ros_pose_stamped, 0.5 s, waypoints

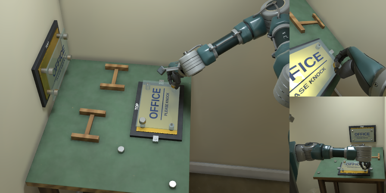R 262 -564 906, 0 0 -100, 4 -100 0, 15, tips 10 32 123, 24 62 124, 6 64 124, -10 42 56, -22 42 51. Base. Camera 597 399 1919, -15 -67 -73, -98 21 1
pose: {position: {x: 0.2621, y: -0.5641, z: 0.9065}, orientation: {x: -1.000, y: -0.022, z: -0.001, w: 0.002}}
gripper: {position: 0.0153}
thumb: {thumb_x: 0.0102, thumb_y: 0.0325, thumb_z: 0.1228}
index: {index_x: 0.0241, index_y: 0.0616, index_z: 0.1243}
middle: {middle_x: 0.0057, middle_y: 0.0640, middle_z: 0.1245}
ring: {ring_x: -0.0100, ring_y: 0.0421, ring_z: 0.0564}
little: {little_x: -0.0221, little_y: 0.0417, little_z: 0.0513}
base: {forward: 0.0000, left: 0.0000, turn_left: 0.000}

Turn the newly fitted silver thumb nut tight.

pose: {position: {x: 0.2628, y: -0.5653, z: 0.9061}, orientation: {x: -0.932, y: 0.362, z: -0.001, w: 0.003}}
gripper: {position: 0.0003}
thumb: {thumb_x: 0.0223, thumb_y: 0.0638, thumb_z: 0.1084}
index: {index_x: 0.0213, index_y: 0.0482, index_z: 0.1193}
middle: {middle_x: 0.0049, middle_y: 0.0473, middle_z: 0.1165}
ring: {ring_x: -0.0101, ring_y: 0.0423, ring_z: 0.0562}
little: {little_x: -0.0218, little_y: 0.0417, little_z: 0.0512}
